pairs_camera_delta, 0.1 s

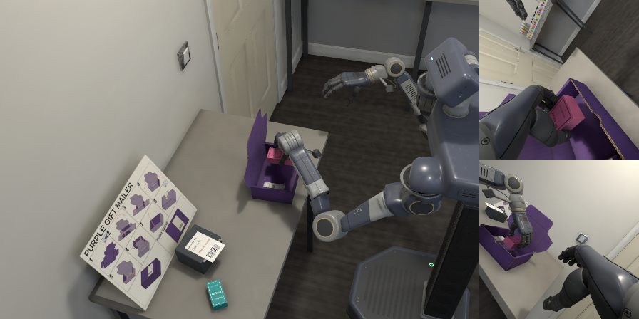R 372 -230 1943, -49 63 61, -87 -27 -42, 87, tips 15 -4 124, 21 97 125, 4 98 125, -12 98 122, -28 98 106. L 164 -14 1911, -23 58 78, -26 73 -63, 48, tips 15 -13 124, 21 -76 125, 4 -76 126, -12 -76 122, -27 -73 109. Base. Camera 2377, -9 -67 -74

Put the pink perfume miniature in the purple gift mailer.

R: position x=+0 y=+0 z=+0 rotation rx=+0.1 ry=+0.0 rz=+0.0 grip=-1 thumb thumb_x=+0 thumb_y=+0 thumb_z=+0 index index_x=+0 index_y=+0 index_z=+0 little little_x=+0 little_y=+1 little_z=-1 | L: position x=+3 y=+21 z=+22 rotation rx=+0.0 ry=-0.1 rz=+0.0 grip=-15 thumb thumb_x=+0 thumb_y=-13 thumb_z=-1 index index_x=+1 index_y=+7 index_z=-1 middle middle_x=+0 middle_y=+4 middle_z=-1 ring ring_x=+0 ring_y=+2 ring_z=+0 little little_x=+0 little_y=+0 little_z=+0 | base forward=+0 left=+0 turn_left=+0.0
